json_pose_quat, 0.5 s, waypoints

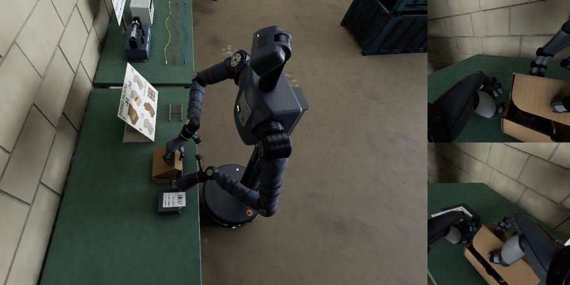R 446 18 147, 11 34 -94, 95 24 20, 52, tips 16 13 124, 24 81 126, 6 80 125, -10 40 66, -21 39 60. L 457 104 78, 51 -41 -76, -82 -51 -27, 19, tips 17 -32 123, 24 -66 125, 6 -65 125, -10 -40 66, -22 -39 60. Base. Camera 427 610 1284, -16 -50 -85, -98 20 7
{"right": {"position": [0.446, 0.018, 0.147], "rotation": [0.059, -0.594, -0.784, -0.170], "gripper": 0.052, "thumb": [0.016, 0.013, 0.124], "index": [0.024, 0.081, 0.126], "middle": [0.006, 0.080, 0.125], "ring": [-0.010, 0.040, 0.066], "little": [-0.021, 0.039, 0.060]}, "left": {"position": [0.457, 0.104, 0.078], "rotation": [0.045, 0.797, -0.492, 0.347], "gripper": 0.019, "thumb": [0.017, -0.032, 0.123], "index": [0.024, -0.066, 0.125], "middle": [0.006, -0.065, 0.125], "ring": [-0.010, -0.040, 0.066], "little": [-0.022, -0.039, 0.060]}, "base": [0.000, 0.000, 0.000]}

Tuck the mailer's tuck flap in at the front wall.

{"right": {"position": [0.446, 0.016, 0.121], "rotation": [0.010, -0.581, -0.781, -0.227], "gripper": 0.048, "thumb": [0.015, 0.017, 0.124], "little": [-0.021, 0.039, 0.059]}, "left": {"position": [0.459, 0.103, 0.074], "rotation": [0.045, 0.798, -0.491, 0.345], "gripper": 0.025, "thumb": [0.013, -0.025, 0.125], "little": [-0.021, -0.039, 0.059]}, "base": [0.000, 0.000, -0.001]}
